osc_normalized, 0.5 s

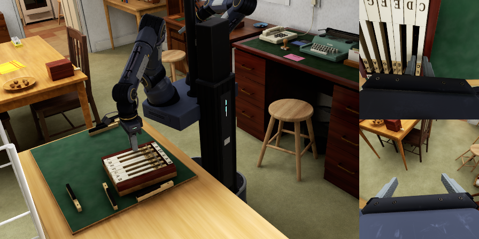R 296 -308 247, 80 14 -59, 23 -97 9, 110. L -210 565 75, 0 -1 -100, 94 -35 0, 17. Base. Camera -1220 1289 844, 63 -61 -48, -73 -68 -9

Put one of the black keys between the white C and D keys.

[0.002, 0.000, -0.001, 0.000, 0.000, 0.000, -1.00, -0.233, 0.107, 0.162, 0.225, -0.077, 0.034, 0.56, 0.000, 0.000, 0.000]
